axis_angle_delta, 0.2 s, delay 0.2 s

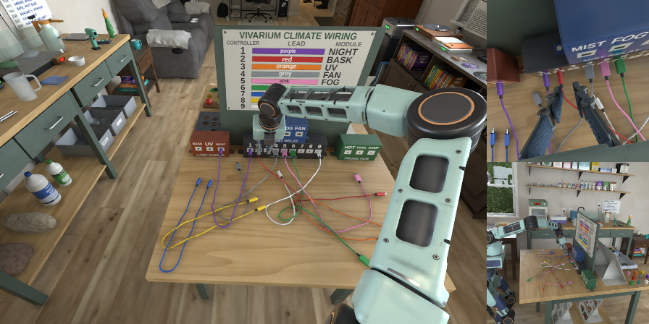R 659 89 97, 38 3 -93, 8 -100 0, 23. Base. Camera 2 139 669, 71 3 -70, 4 -100 0

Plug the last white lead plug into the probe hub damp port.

position: -3.8 -5.2 0.5; rotation: 0.03 0.04 1.00 14.1
base: 0.0 0.0 0.0
